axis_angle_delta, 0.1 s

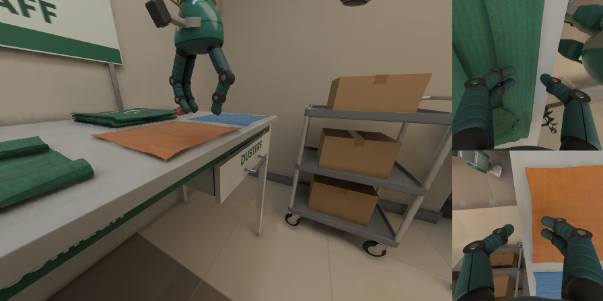R 438 -183 883, 0 0 -100, 91 41 0, 45, tips 0 -32 145, 12 30 147, -12 30 147. L 330 239 889, -26 -8 -96, -88 -40 27, 41, tips 0 30 146, 12 -28 147, -12 -28 147. Base. Head -34 20. Camera 166 -52 900, 78 -53 -34, -56 -83 0

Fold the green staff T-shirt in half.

right position: -0.1 1.1 0.1; rotation: 0.00 0.00 1.00 7.0; gripper: 4.5; thumb: 0.0 0.0 0.0; index: 0.0 0.0 0.0; middle: 0.0 -0.1 0.0
left position: 2.6 -1.0 0.2; rotation: 0.19 -0.21 0.96 7.3; gripper: 4.2; thumb: 0.0 0.0 0.0; index: 0.0 0.0 0.0; middle: 0.0 0.0 0.0
head: 0.1 0.0
